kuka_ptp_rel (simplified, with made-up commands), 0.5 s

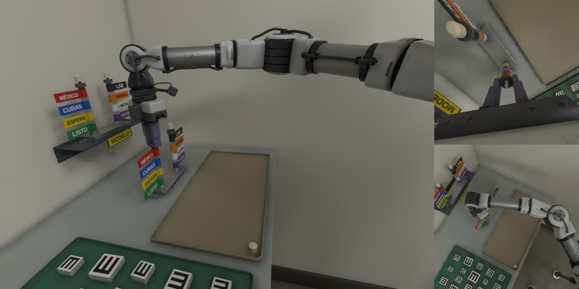R joints 9 97 -93 65 -81 92 135, 821 260 165, -2 -2 -100, -98 -21 2, 25. Torso joints 657. Camera 256 467 381, 73 -57 -38, -63 -78 -5

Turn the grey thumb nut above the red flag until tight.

PTP_REL {A1 0.10, A2 0.54, A3 -0.83, A4 0.03, A5 1.06, A6 -0.75, A7 24.07}
GRIP(0.0)
